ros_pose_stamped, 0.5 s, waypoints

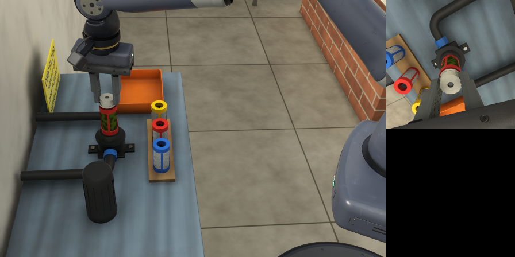R 658 164 970, 0 0 -100, 96 29 0, 29. Camera 213 832 1569, 27 -71 -65, -92 -39 4
pose: {position: {x: 0.6582, y: 0.1643, z: 0.9697}, orientation: {x: 0.596, y: 0.803, z: 0.002, w: 0.001}}
gripper: {position: 0.0287}

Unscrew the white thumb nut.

pose: {position: {x: 0.6589, y: 0.1640, z: 0.9689}, orientation: {x: 0.081, y: 0.997, z: -0.003, w: 0.002}}
gripper: {position: 0.0000}
